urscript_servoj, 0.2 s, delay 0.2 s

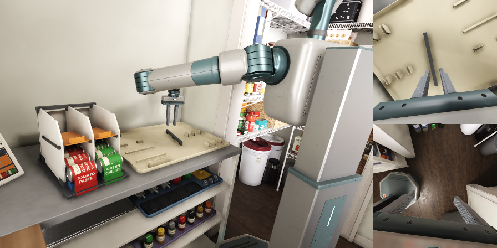R joints 21 110 -54 139 -102 56 -139, 278 -498 142, 0 0 -100, 0 -100 0, 128. L joints 67 49 -74 97 -105 90 46, 611 329 95, -1 1 -100, -2 100 1, 32. Torso joints 764. Base. Camera -527 752 467, 87 -40 -29, -39 -92 10
servoj([0.3660, 1.9116, -0.9359, 2.4308, -1.7804, 0.9753, -2.4336]) # right
rq_move(0) # right
servoj([1.1615, 0.8632, -1.2933, 1.6869, -1.8343, 1.5699, 0.8052]) # left
rq_move(191) # left
set_torso([0.764])
set_base([0.000, 0.000, 0.0000])

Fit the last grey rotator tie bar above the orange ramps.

servoj([0.3663, 1.9126, -0.9373, 2.4308, -1.7804, 0.9734, -2.4343]) # right
servoj([1.1126, 0.8302, -1.3076, 1.6535, -1.8843, 1.5165, 0.8455]) # left
set_base([0.000, 0.000, -0.0004])
